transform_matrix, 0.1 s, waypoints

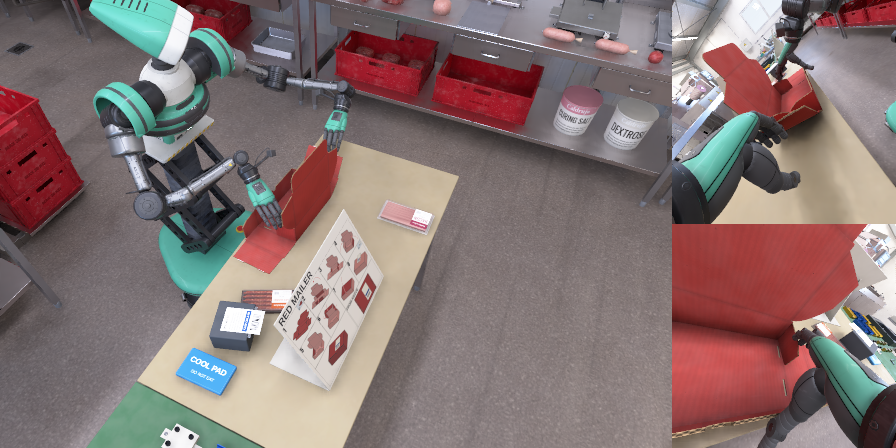R 505 -86 854, 13 5 -99, 89 -44 10, 96, tips 15 -37 106, 21 130 107, 4 130 109, -13 131 104, -31 125 83. L 517 282 895, 6 -25 -97, -21 94 -26, 55, tips 15 -12 125, 21 -82 126, 4 -82 125, -13 -82 122, -28 -84 109. Base. Camera 1261 -934 2119, -33 56 -77, 86 51 1
right matrix: 0.432 0.892 0.132 0.505 0.896 -0.441 0.053 -0.086 0.106 0.095 -0.990 0.854; gripper: 0.096; thumb: 0.015 -0.037 0.106; index: 0.021 0.130 0.107; middle: 0.004 0.130 0.109; ring: -0.013 0.131 0.104; little: -0.031 0.125 0.083
left matrix: -0.976 -0.207 0.062 0.517 -0.216 0.943 -0.254 0.282 -0.006 -0.262 -0.965 0.895; gripper: 0.055; thumb: 0.015 -0.012 0.125; index: 0.021 -0.082 0.126; middle: 0.004 -0.082 0.125; ring: -0.013 -0.082 0.122; little: -0.028 -0.084 0.109
base: 0.000 0.000 0.000

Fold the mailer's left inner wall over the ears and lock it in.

right matrix: 0.432 0.898 0.081 0.506 0.896 -0.438 0.068 -0.086 0.097 0.044 -0.994 0.846; thumb: 0.016 -0.036 0.105; index: 0.022 0.121 0.113; middle: 0.006 0.129 0.109
left matrix: -0.977 -0.207 0.059 0.522 -0.215 0.943 -0.254 0.255 -0.003 -0.261 -0.965 0.906; gripper: 0.054; index: 0.021 -0.081 0.126; middle: 0.004 -0.081 0.126; little: -0.027 -0.085 0.109
base: 0.000 -0.001 0.000
